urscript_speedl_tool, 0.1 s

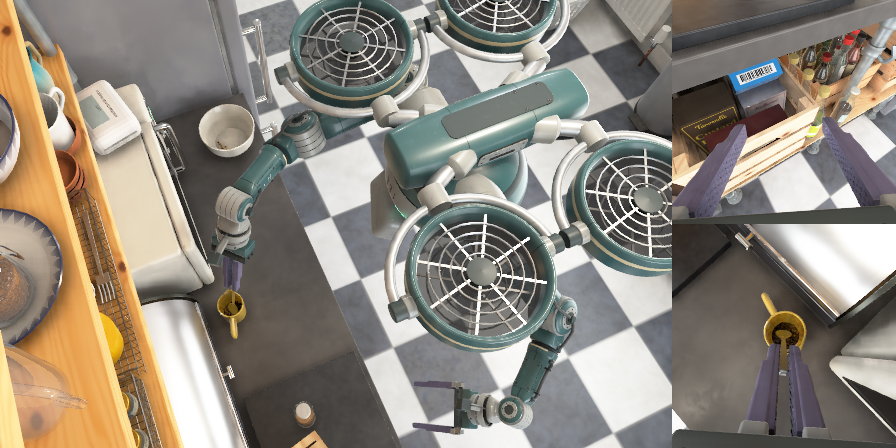R -220 1219 397, -13 91 -40, -91 6 42, 9. L 204 1395 161, -78 61 14, 8 -13 99, 80. Camera 2260, 1 91 41, 100 -1 0

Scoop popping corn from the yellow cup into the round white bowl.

speedl(in_tool([0.019, -0.032, -0.005, -0.31, -0.34, -0.53]), a=5) # right
rq_move(255) # right
speedl(in_tool([0.000, 0.000, 0.000, 0.00, 0.00, 0.00]), a=5) # left
rq_move(0) # left
